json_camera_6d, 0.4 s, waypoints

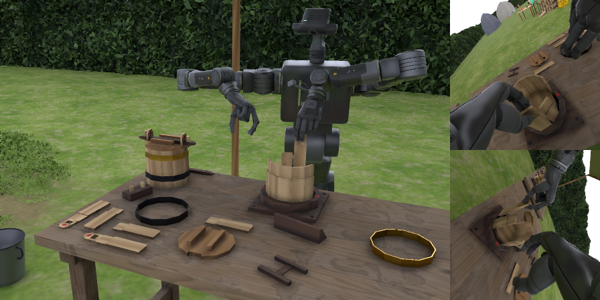R 61 -71 1532, -17 97 -15, 91 10 -40, 54, tips 15 12 124, 24 81 126, 6 81 126, -10 40 66, -21 39 59. L 270 -46 1514, -13 95 29, 39 -22 89, 4, tips 15 -37 125, 24 -56 125, 6 -55 125, -10 -43 56, -22 -42 51. Base. Camera 638, 0 -95 -31
{"right": {"position": [0.061, -0.071, 1.532], "rotation": [0.380, 0.204, 0.902, 0.910, 0.095, -0.404], "gripper": 0.054, "thumb": [0.015, 0.012, 0.124], "index": [0.024, 0.081, 0.126], "middle": [0.006, 0.081, 0.126], "ring": [-0.010, 0.040, 0.066], "little": [-0.021, 0.039, 0.059]}, "left": {"position": [0.270, -0.046, 1.514], "rotation": [-0.912, -0.229, 0.341, 0.390, -0.220, 0.894], "gripper": 0.004, "thumb": [0.015, -0.037, 0.125], "index": [0.024, -0.056, 0.125], "middle": [0.006, -0.055, 0.125], "ring": [-0.010, -0.043, 0.056], "little": [-0.022, -0.042, 0.051]}, "base": [0.000, 0.000, 0.000]}

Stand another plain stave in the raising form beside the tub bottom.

{"right": {"position": [0.061, -0.071, 1.531], "rotation": [0.380, 0.204, 0.902, 0.910, 0.095, -0.404], "gripper": 0.054, "thumb": [0.015, 0.012, 0.124], "index": [0.024, 0.081, 0.126], "middle": [0.006, 0.081, 0.126], "ring": [-0.010, 0.040, 0.065], "little": [-0.021, 0.039, 0.059]}, "left": {"position": [0.270, -0.028, 1.513], "rotation": [-0.877, -0.259, 0.405, 0.457, -0.192, 0.868], "gripper": 0.000, "thumb": [0.016, -0.048, 0.121], "index": [0.023, -0.051, 0.123], "middle": [0.006, -0.048, 0.122], "ring": [-0.010, -0.043, 0.056], "little": [-0.021, -0.042, 0.051]}, "base": [0.000, 0.000, 0.000]}
